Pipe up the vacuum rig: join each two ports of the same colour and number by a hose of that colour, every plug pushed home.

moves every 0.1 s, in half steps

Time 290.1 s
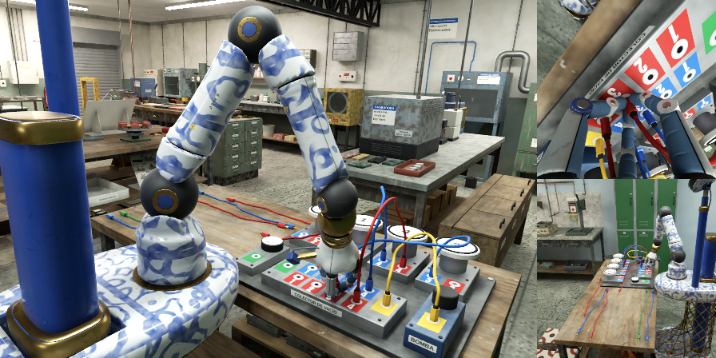C516 R539613438512594532538465586007t500491641i512506645m491508645e492484433

R498486498t500488506i506505501m491502502
R498482498496500499500t500487505i508506501m489504502
R498478498494500501500t500487504i508507501m489505502
R498478498489500504500t500495501i505503501m494503501
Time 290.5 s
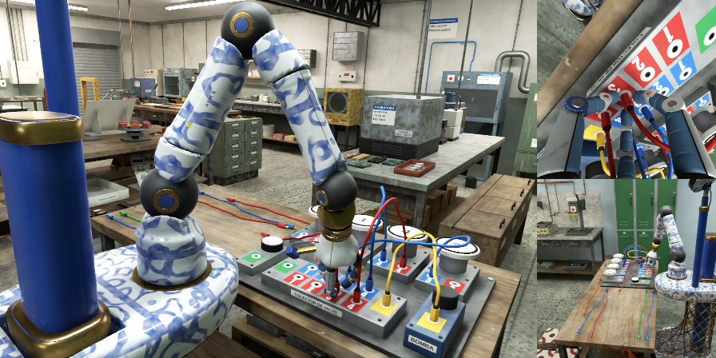C516 R538609437512595530538468587028t500478647i518511646m481511647e489482434

R497474495483498507500t500498500i503502500
R493468491474498510500t500496500i504502500m496502500
R492458487467500513500t500496500i504502500
R491432480472502510500
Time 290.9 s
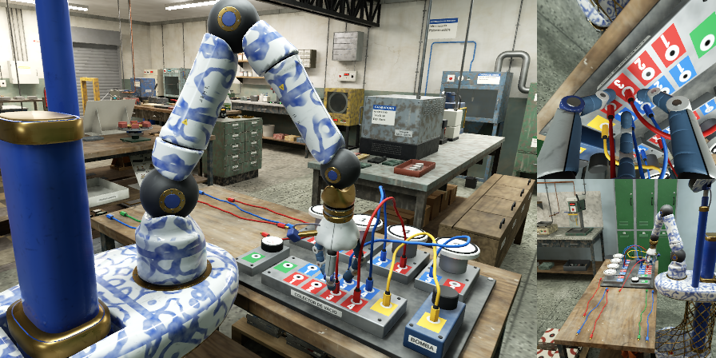C516 R537603435505599514539485591037t500473647i523513647m477513647e482480440

R486408484481506507500
R488398510488516510500
R493402543491526515500
R497412566492532521500
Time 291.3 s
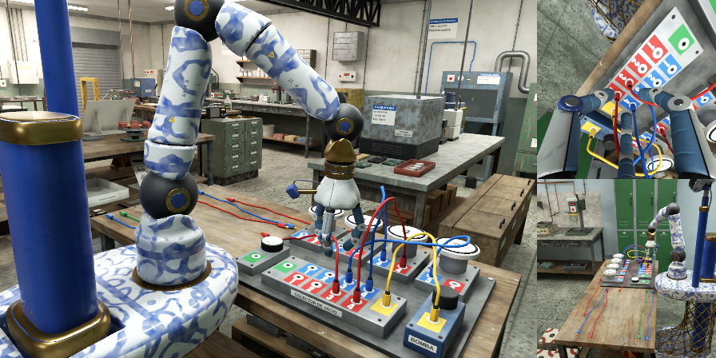C516 R535583437499600503549497587040t500472647i524514647m476514647e467475437

R496420574494536525500
R494430576491538529500
R491438578491538529500
R487444577489538531500
